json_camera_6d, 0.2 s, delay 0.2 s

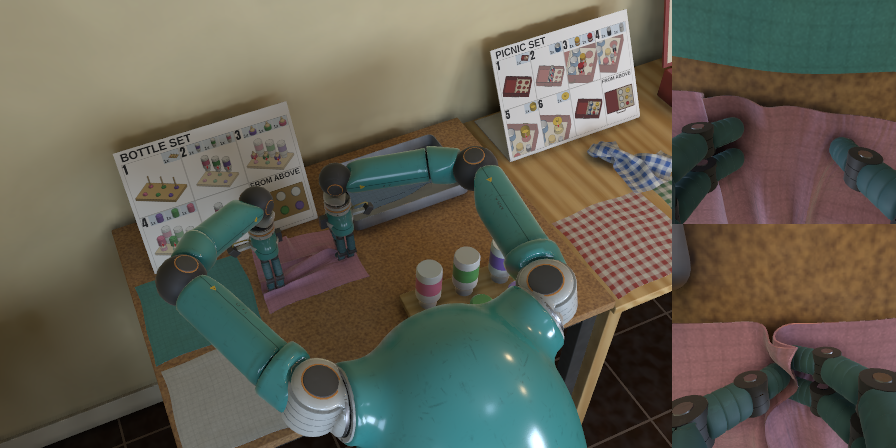R 13 63 1844, 6 68 73, 38 66 -65, 0, tips 0 -5 140, 12 7 144, -12 5 145. L -154 115 1805, 6 68 73, -37 -66 65, 58, tips 0 40 146, 12 -35 147, -12 -35 147. Base. Camera 1405, -6 -68 -73
{"right": {"position": [0.013, 0.063, 1.844], "rotation": [0.921, -0.322, 0.219, 0.384, 0.659, -0.647], "gripper": 0.000, "thumb": [0.000, -0.005, 0.140], "index": [0.012, 0.007, 0.144], "middle": [-0.012, 0.005, 0.145]}, "left": {"position": [-0.154, 0.115, 1.805], "rotation": [-0.928, 0.307, -0.212, -0.368, -0.664, 0.651], "gripper": 0.058, "thumb": [0.000, 0.040, 0.146], "index": [0.012, -0.035, 0.147], "middle": [-0.012, -0.035, 0.147]}, "base": [0.000, 0.000, 0.000]}

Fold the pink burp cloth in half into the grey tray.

{"right": {"position": [0.015, 0.064, 1.847], "rotation": [0.921, -0.324, 0.216, 0.383, 0.659, -0.647], "gripper": 0.000, "thumb": [0.000, 0.015, 0.128], "index": [0.012, -0.010, 0.135], "middle": [-0.012, -0.016, 0.133]}, "left": {"position": [-0.154, 0.118, 1.807], "rotation": [-0.928, 0.306, -0.212, -0.368, -0.661, 0.654], "gripper": 0.082, "thumb": [0.000, 0.046, 0.145], "index": [0.012, -0.052, 0.145], "middle": [-0.012, -0.052, 0.145]}, "base": [0.000, 0.000, 0.000]}
